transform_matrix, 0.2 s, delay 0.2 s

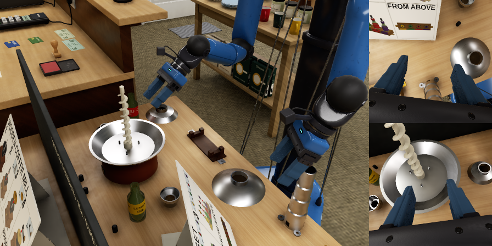R 590 -127 218, 75 -9 -65, -13 -99 0, 53. L 519 348 236, 37 -25 -89, -58 -81 -2, 72. Base. Camera 1050 693 769, -48 -67 -57, -81 58 1
right matrix: 0.649 -0.128 0.750 0.590 -0.087 -0.992 -0.094 -0.127 0.756 -0.004 -0.655 0.218; gripper: 0.053
left matrix: 0.724 -0.580 0.373 0.519 -0.525 -0.815 -0.246 0.348 0.447 -0.017 -0.894 0.236; gripper: 0.072
base: 0.000 0.000 0.000

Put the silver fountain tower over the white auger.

right matrix: 0.788 -0.266 0.554 0.529 -0.219 -0.964 -0.152 -0.198 0.575 -0.002 -0.818 0.190
left matrix: 0.627 -0.613 0.480 0.471 -0.488 -0.790 -0.371 0.386 0.607 -0.002 -0.795 0.237; gripper: 0.068
